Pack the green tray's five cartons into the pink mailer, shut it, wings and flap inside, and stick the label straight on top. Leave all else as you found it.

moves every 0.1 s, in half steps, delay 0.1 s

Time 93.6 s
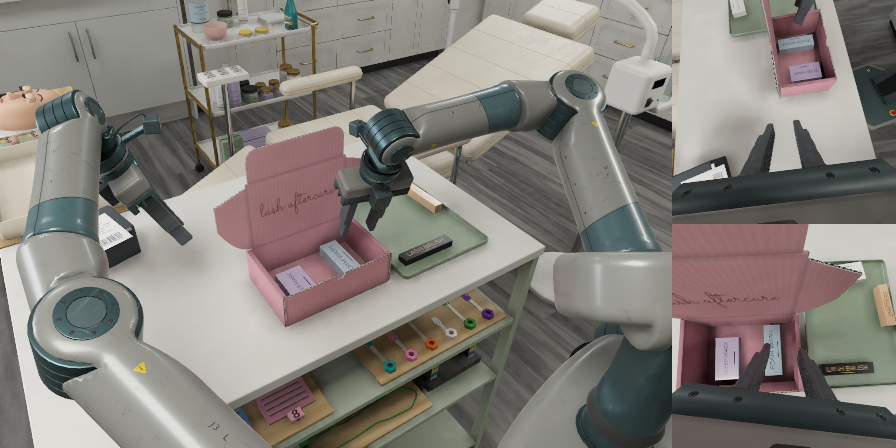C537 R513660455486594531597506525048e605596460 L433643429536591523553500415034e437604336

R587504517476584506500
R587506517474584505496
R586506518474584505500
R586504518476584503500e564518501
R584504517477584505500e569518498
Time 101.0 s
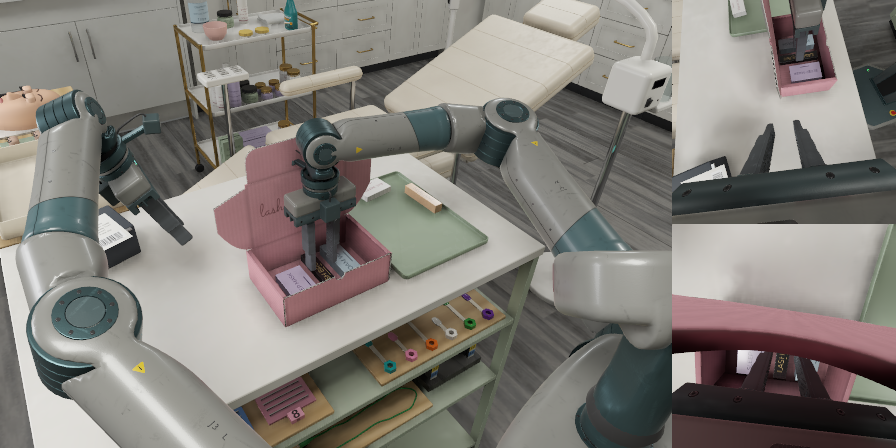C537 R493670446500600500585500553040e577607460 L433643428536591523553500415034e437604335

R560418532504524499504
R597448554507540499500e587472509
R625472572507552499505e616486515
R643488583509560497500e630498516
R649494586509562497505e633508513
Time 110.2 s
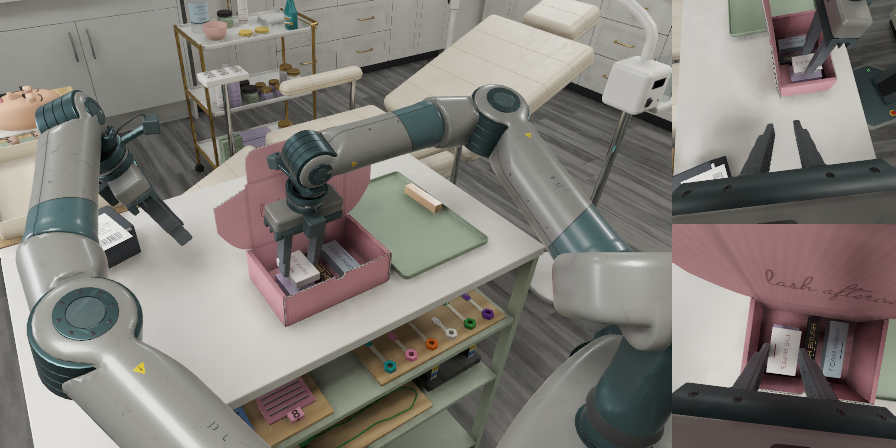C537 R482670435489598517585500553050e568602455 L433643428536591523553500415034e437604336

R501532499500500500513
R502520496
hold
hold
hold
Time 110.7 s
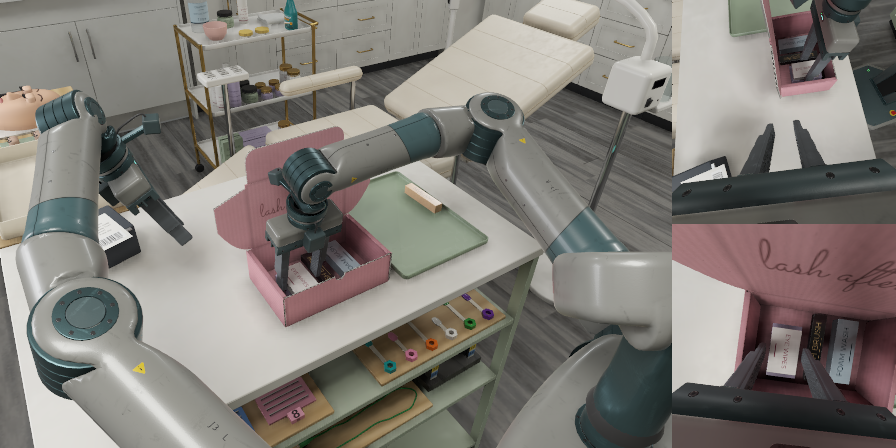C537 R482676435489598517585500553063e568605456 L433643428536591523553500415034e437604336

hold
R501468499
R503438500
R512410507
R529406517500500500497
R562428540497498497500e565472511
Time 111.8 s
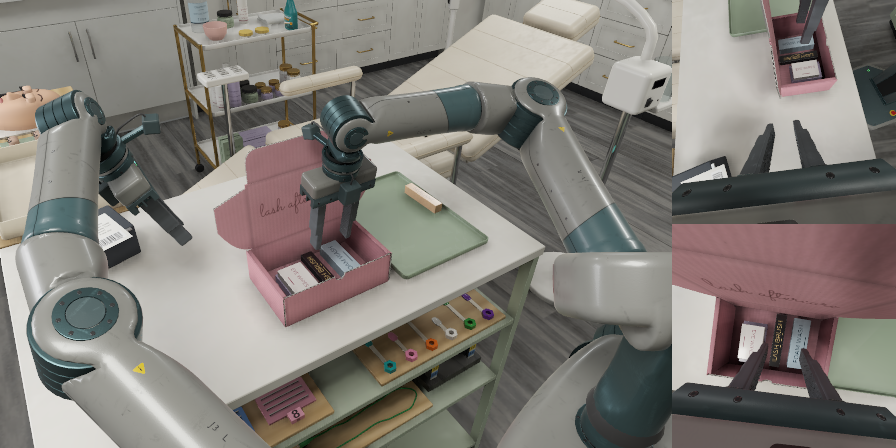C537 R503659449491599513584500554056e594601462 L433643429536591523553500415034e437604336

R636498592493498493500
R631498596493500493496
R625500605493500493500
R615500614492498494500e588534503
R603500625493498496500e566528501
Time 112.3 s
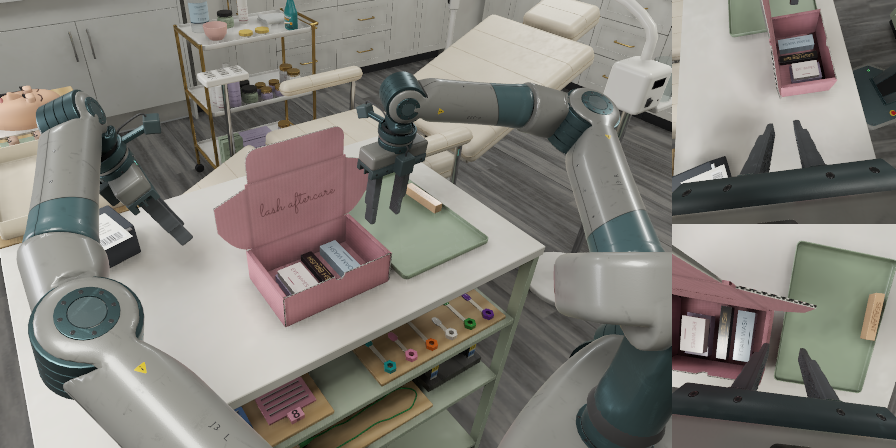C537 R529659470495600508583500555052e618608464 L433643428536591523553500415034e437604336

R593500632495498494496e544522500
R585500637495498494500e525520501
R577502641495498494500e501516504
R572506641495498494500e484512507
R566514632495500494500
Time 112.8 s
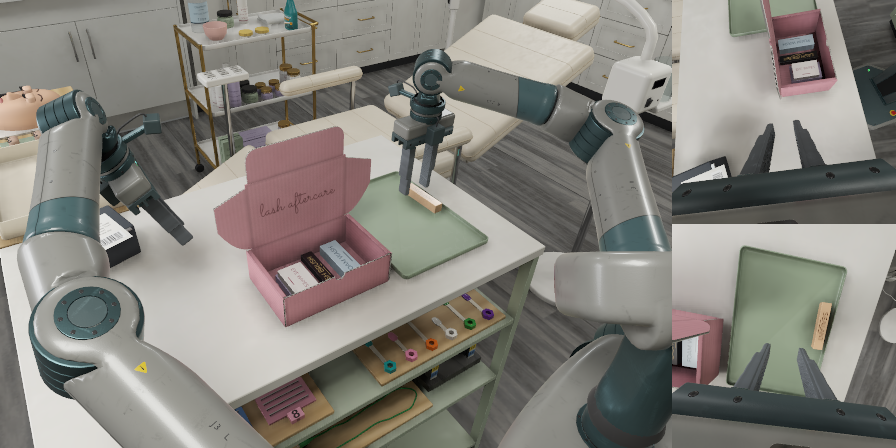C537 R547660497497600502582501557048e625612464 L433643429536591523553500415034e437604336

R549534596
R528550556502500496497
R511544523
hold
hold
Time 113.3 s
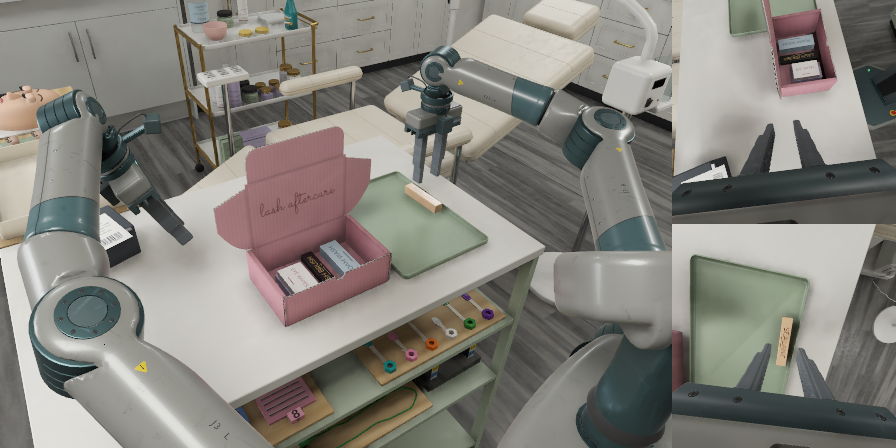C537 R554667513500600499582500557045e623616465 L433643429536591523553500415034e437604336

hold
hold
R500498497
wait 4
R499496496
hold
hold
R499518496
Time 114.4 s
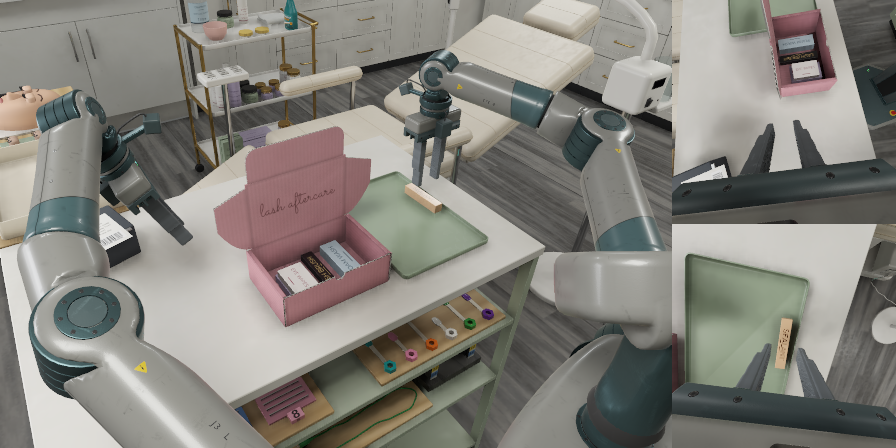C537 R554668513500600500582500557045e623616465 L433643429536591523553500415034e437604336

R499538496
R500552497
R500550497
R500544497
R500538497
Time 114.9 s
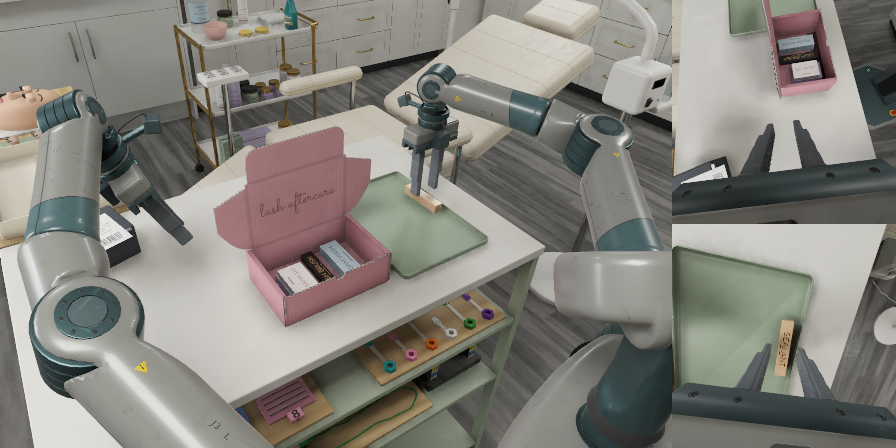C537 R554677513500600500582500557045e624620466 L433643429536591523553500415034e437604336

R500524497
R500512497
hold
R500500497500500500470
R500498497
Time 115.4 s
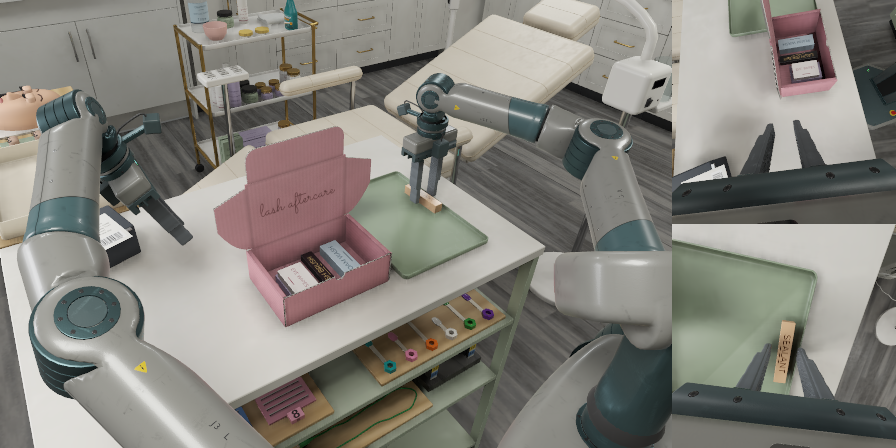C537 R554680513500600500582500557037e625621466 L433643429536591523553500415034e437604336

hold
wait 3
R500466497500500500490
R499436496
R496400490e480456494
R494386479e479448492
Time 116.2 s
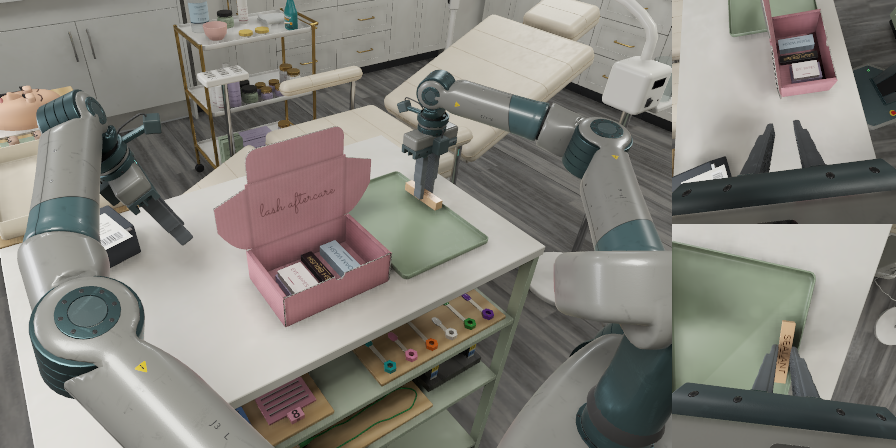C537 R554675513500600500582500557020e624618466 L433643429536591523553500415034e437604336

R479394448
R462418415500502500500
R447450385
R439474368
R435490361e482484498
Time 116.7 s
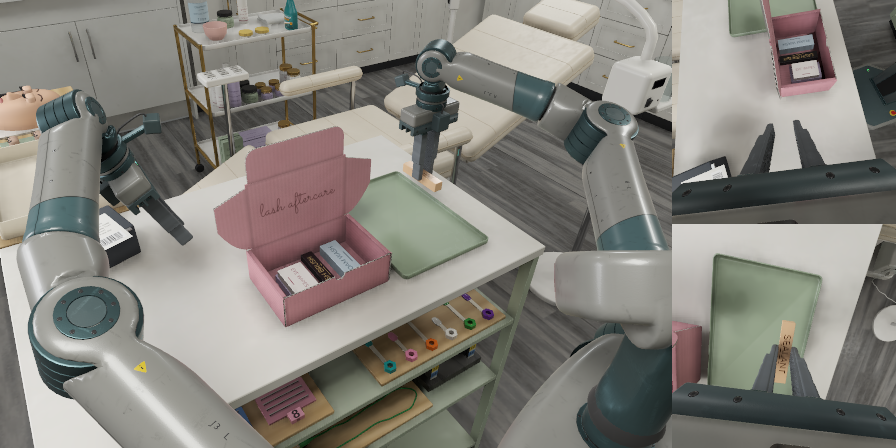C537 R548658500500600501583499556020e623611464 L433643429536591523553500415034e437604336

R431496359497502500500e469482499
R424498363497504500500e453478500
R414498367e435478501
R401498376e417474499
R391500386499502501500
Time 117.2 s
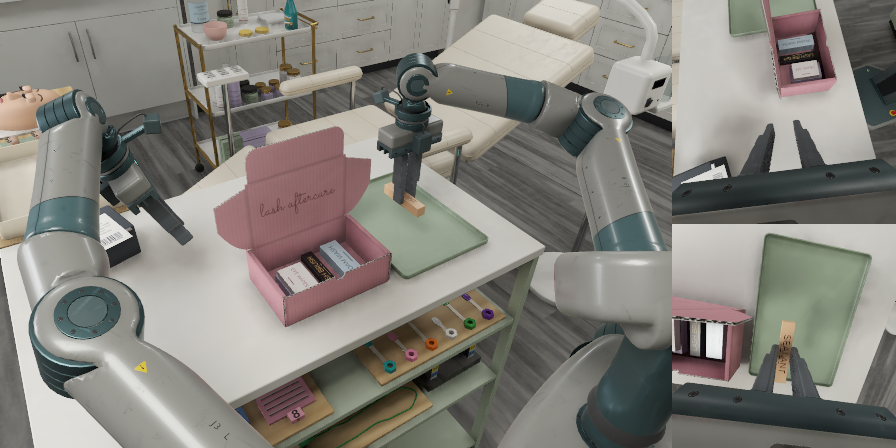C537 R533658473500600501584499555020e614606464 L433643429536591523553500415034e437604336

R382500397499502501500
R380500407
R391498421499502501500e387480485
R410498436
R445498459
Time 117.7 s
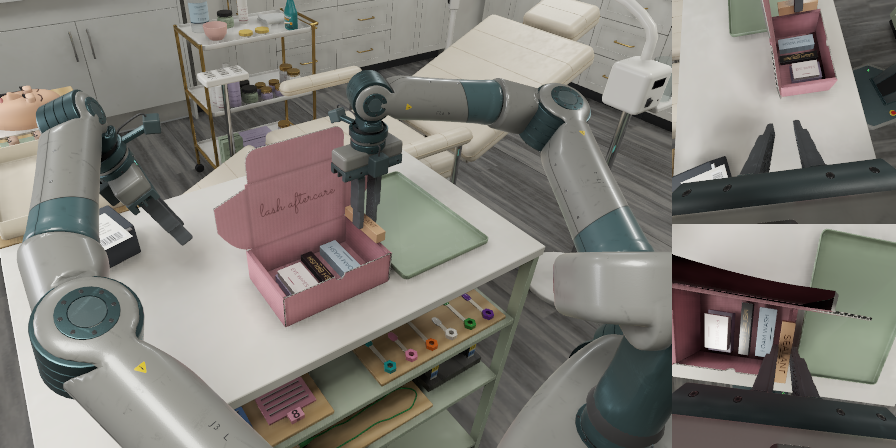C537 R510658454501600500584499554020e592601461 L433643429536591523553500415034e437604336

R472498476
hold
hold
hold
hold
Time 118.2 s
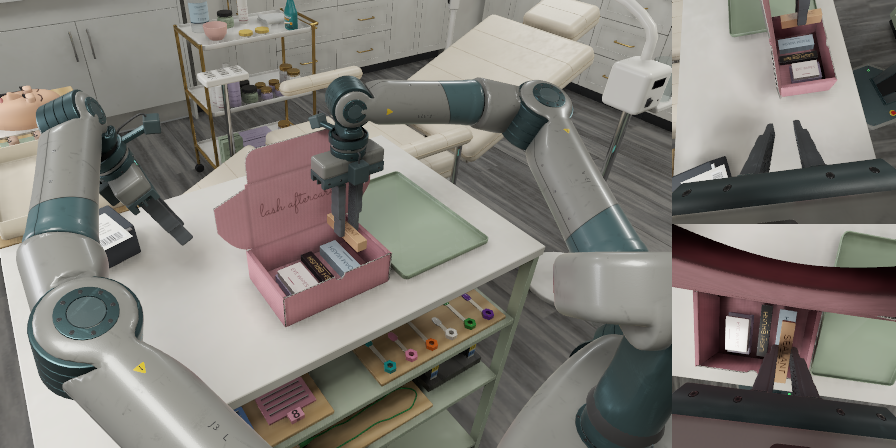C537 R505658450500600500584500554020e589601461 L433643429536591523553500415034e437604336

R499528501
R497558506
R495578510
R493576512
R494562508
R497546503501502501513
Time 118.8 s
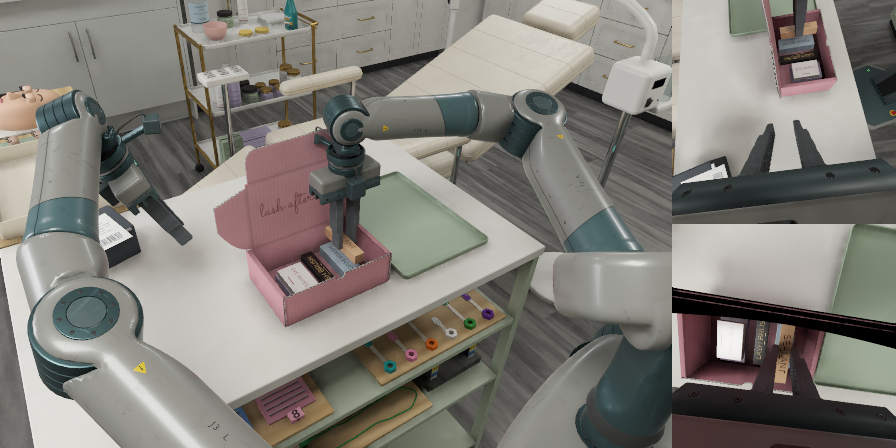C537 R504670452500600500584500554020e588608463 L433643429536591523553500415034e437604336

R500528500
hold
R501504499500500500500
hold
hold
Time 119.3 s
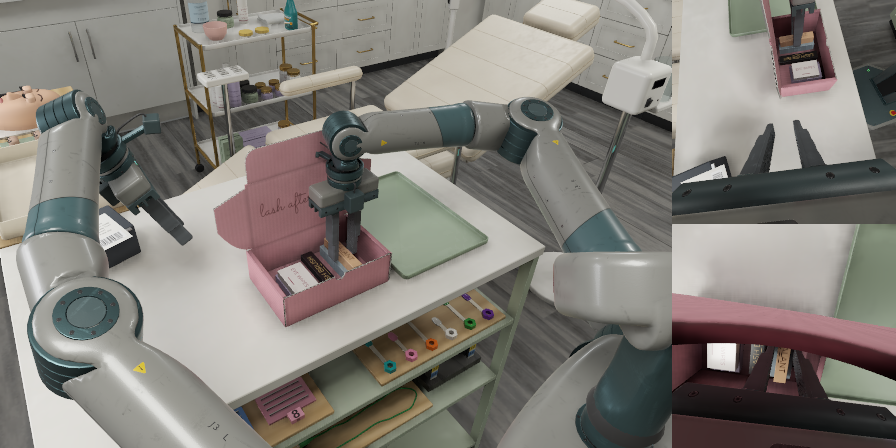C537 R504675452500600500585500553033e588610464 L433643428536591523553500415034e437604336

hold
hold
R500466497e493480493 L517504506
R501432499 L532508517
R508398500500502500500 L543512523
R523384504500508500500 L543510523
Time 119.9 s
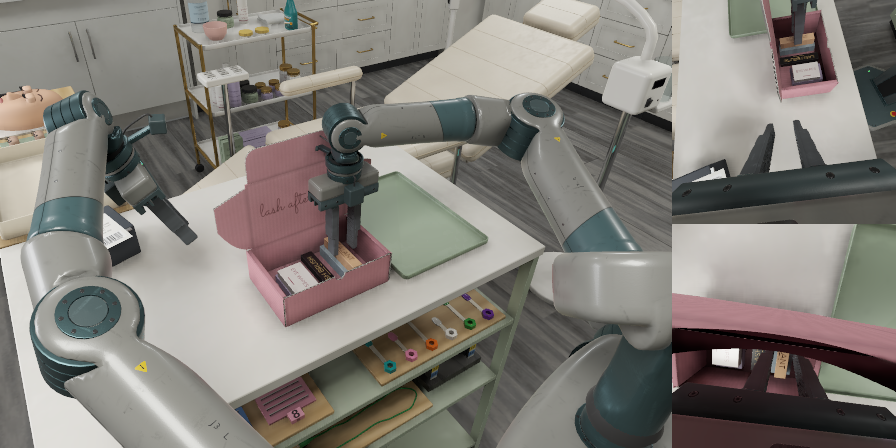C537 R504667453500600500585500553033e589605462 L436644431536591523553500415034e438604337

R545380507500530500500 L532506517
R569382512499554501500e557444485
R589380518497572500500 L507500502
R600380519497578500500
R607378521497580500500
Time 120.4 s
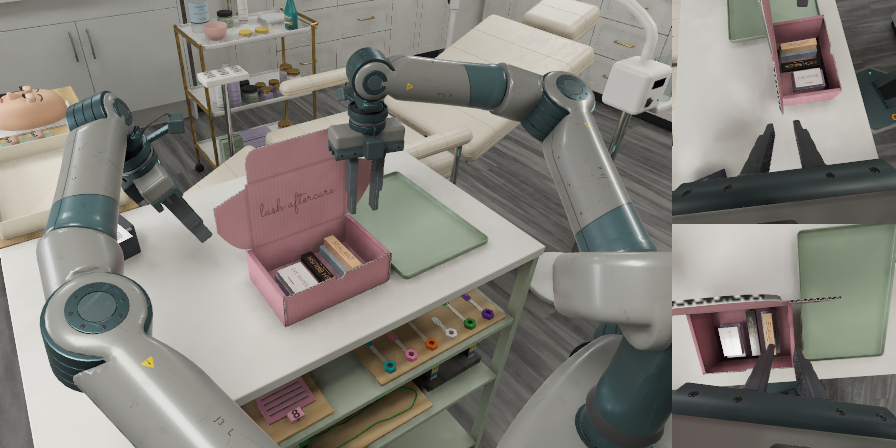C537 R517643456499600499598501521033e601594459 L440645433536591523553500415034e439605338

R605380522497582500500e582442470
R590390526497584500500e571436464
R567408531497584500500e546442465
R521442543497584500500e505460476
R474476557497584500500e461476487
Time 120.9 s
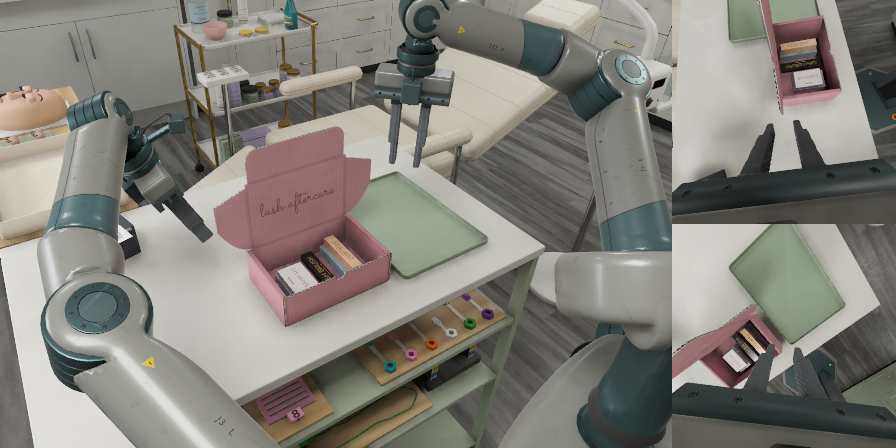C537 R533623462497600497593502463033e615584453 L440645433536591523553500415034e439605338

R428512570496584498500e419490496
R401532576497582500500e394500501
R399540570500574500500e392506502
R412536558500560500500e402512501
R442524538501540501500e432510501
